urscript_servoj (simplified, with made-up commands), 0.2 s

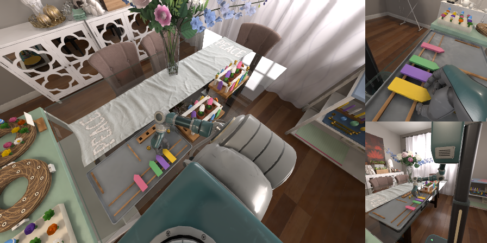R joints 9 30 -26 86 74 -90 -64, 325 -126 24, -42 0 -91, -1 100 0, 22, tips 15 20 124, 16 72 125, 6 43 74, -10 41 66, -22 40 59. Torso joints 810. Base. Head -46 60. Camera 98 -51 754, 34 -36 -87, -72 -69 0
servoj([0.1529, 0.5276, -0.4618, 1.4997, 1.2913, -1.5739, -1.1252])
rq_move(196)
set_thumb([0.015, 0.020, 0.124])
set_index([0.016, 0.072, 0.125])
set_middle([0.006, 0.043, 0.074])
set_ring([-0.010, 0.041, 0.066])
set_little([-0.022, 0.040, 0.059])
set_torso([0.810])
set_base([0.000, 0.000, 0.0000])
set_head([-0.8030, 1.0506])

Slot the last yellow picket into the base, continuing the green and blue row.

servoj([0.1510, 0.5286, -0.4618, 1.4994, 1.2887, -1.5712, -1.1258])
rq_move(195)
set_index([0.015, 0.073, 0.125])
set_little([-0.021, 0.040, 0.059])
